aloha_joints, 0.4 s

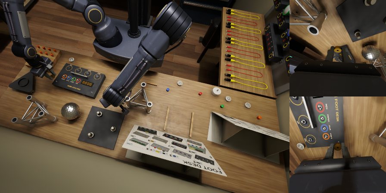R joints 47 33 19 107 -45 40 -84, 386 -413 107, 0 0 -100, 100 -5 0, 24. L joints -10 50 7 90 -1 54 73, 451 10 168, -25 -34 -91, 82 -58 -1, 24. Torso joints 579. Base. Camera 688 239 858, -39 -7 -92, -26 97 3
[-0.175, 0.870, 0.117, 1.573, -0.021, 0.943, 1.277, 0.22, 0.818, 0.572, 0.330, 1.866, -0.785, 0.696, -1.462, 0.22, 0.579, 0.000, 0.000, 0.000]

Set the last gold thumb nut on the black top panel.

[-0.377, 1.020, 0.118, 1.538, 0.024, 0.795, 1.454, 0.01, 0.830, 0.602, 0.316, 1.838, -0.797, 0.682, -1.477, 0.00, 0.579, 0.000, 0.000, 0.000]
